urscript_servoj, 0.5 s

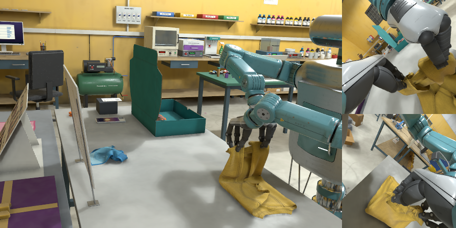R joints 114 23 -107 110 101 -39 -2, 408 36 162, 0 -1 -100, 9 100 -1, 2, tips 14 33 126, 21 49 125, 4 52 126. L joints 83 33 -71 91 100 -57 -31, 521 28 162, 3 -20 -98, -15 97 -20, 2, tips 15 -33 125, 22 -48 125, 4 -51 126. Torso joints 279. Base. Camera 1131 968 568, -35 -90 -27, -94 35 5
servoj([1.9841, 0.4036, -1.8665, 1.9167, 1.7597, -0.6767, -0.0325]) # right
rq_move(248) # right
set_thumb([0.014, 0.033, 0.126]) # right
set_index([0.021, 0.049, 0.125]) # right
set_middle([0.004, 0.052, 0.126]) # right
servoj([1.4409, 0.5695, -1.2457, 1.5908, 1.7414, -0.9875, -0.5430]) # left
rq_move(250) # left
set_thumb([0.015, -0.033, 0.125]) # left
set_index([0.022, -0.048, 0.125]) # left
set_middle([0.004, -0.051, 0.126]) # left
set_torso([0.279])
set_base([0.000, 0.000, 0.0000])

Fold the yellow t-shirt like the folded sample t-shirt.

servoj([1.9603, 0.1784, -1.9011, 1.7634, 1.7140, -0.6431, 0.0631]) # right
rq_move(255) # right
set_thumb([0.017, 0.052, 0.120]) # right
set_index([0.020, 0.039, 0.122]) # right
set_middle([0.004, 0.045, 0.123]) # right
servoj([1.3116, 0.7255, -1.1649, 1.6198, 1.8425, -0.9724, -0.7475]) # left
rq_move(255) # left
set_thumb([0.017, -0.051, 0.119]) # left
set_index([0.020, -0.039, 0.121]) # left
set_middle([0.005, -0.046, 0.123]) # left
set_torso([0.277])
set_base([0.000, 0.000, -0.0001])
